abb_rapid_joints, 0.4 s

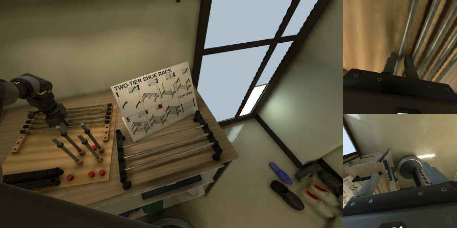R joints 151 59 -133 126 -84 30 -155, 383 -419 394, 0 0 -100, -84 -54 0, 110. L joints 79 57 -123 46 -53 23 21, 476 677 36, 0 0 -100, 93 37 0, 24. Torso joints 840. Head 13 49. Camera 126 17 702, 64 14 -76, 22 -98 0
T_ROB_R: MoveAbsJ [151.3,58.8,-132.9,125.9,-84.2,29.9,-155.4], vmax, fine, tool0;
T_ROB_R: g_MoveTo 110.0;
T_ROB_L: MoveAbsJ [78.7,56.9,-122.7,46.4,-52.7,22.7,20.7], vmax, fine, tool0;
T_ROB_L: g_MoveTo 23.5;
Set_torso [840.0];
Set_head [12.7,49.3];

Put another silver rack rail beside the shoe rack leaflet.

T_ROB_R: MoveAbsJ [151.3,58.8,-132.8,126.0,-84.2,29.9,-155.3], vmax, fine, tool0;
T_ROB_L: MoveAbsJ [77.6,56.1,-122.8,45.0,-52.1,23.5,20.5], vmax, fine, tool0;
